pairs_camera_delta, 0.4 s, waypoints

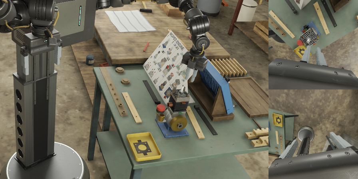R -310 -80 1258, -15 81 57, -71 32 -63, 110. L 271 -56 1826, -15 81 57, 85 40 -35, 20. Base. Camera 2086, 15 -81 -57

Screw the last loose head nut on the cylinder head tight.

R: position x=+0 y=+0 z=+0 | L: position x=-26 y=-24 z=-5 rotation rx=+0.1 ry=+0.0 rz=+0.0 grip=+40 | base forward=+0 left=+0 turn_left=+0.0
